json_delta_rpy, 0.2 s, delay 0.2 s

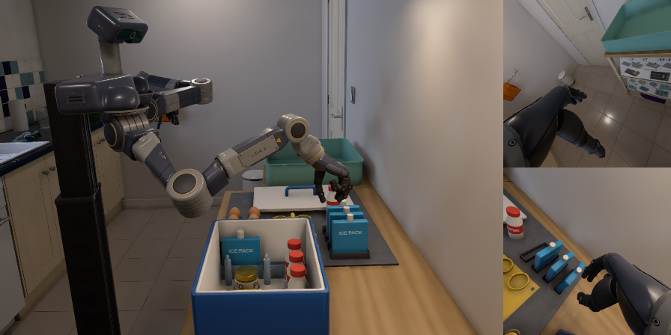R 615 -344 202, 0 7 -100, 100 5 0, 28, tips 15 25 124, 23 68 126, 7 69 125, -10 40 66, -21 39 60. L 162 628 273, 0 0 -100, -71 -71 0, 96, tips 15 12 123, 21 -106 124, 4 -106 125, -13 -107 122, -28 -104 102. Base. Camera 236 -1447 612, 14 95 -27, 99 -16 -4

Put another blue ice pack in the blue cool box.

{"right": {"position": {"x": 24.7, "y": 38.4, "z": -5.8}, "rotation": {"roll": 2.2, "pitch": -0.4, "yaw": -6.2}, "grip": 0.29}}
